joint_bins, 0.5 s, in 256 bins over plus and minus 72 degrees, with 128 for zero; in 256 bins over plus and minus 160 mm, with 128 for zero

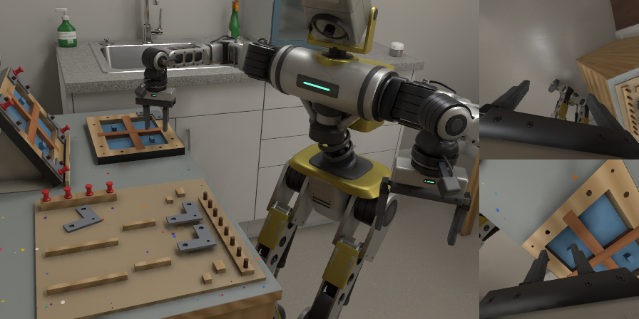R joints 107 125 -106 123 -98 93 -35, 195 -499 81, 2 1 -100, 56 -83 0, 45. L joints 111 85 -93 120 -79 104 -119, 329 369 204, 0 0 -100, 42 -91 0, 110. Torso joints 369. Base. Camera 1069 597 671, -68 -58 -45, -67 74 6

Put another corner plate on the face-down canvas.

133 92 112 140 130 121 205 104 128 128 128 128 128 128 128 255 129 128 128 128
